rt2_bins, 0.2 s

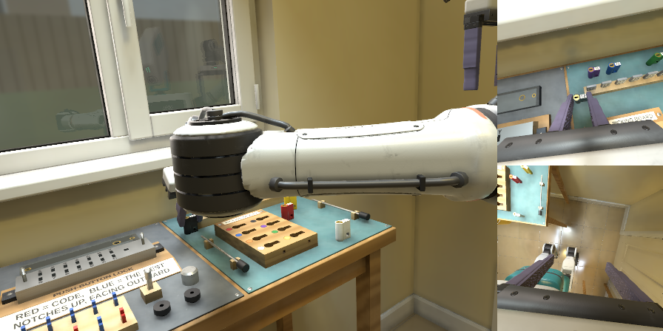R 304 -205 1145, 0 0 -100, 0 -100 0, 128. L 673 357 893, 59 -4 -81, -6 -100 1, 33. Base. Camera -37 627 1174, 83 -52 -22, -55 -83 -9

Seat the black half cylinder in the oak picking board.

0 128 128 128 128 128 128 0 127 127 143 128 128 128 255 128 128 128
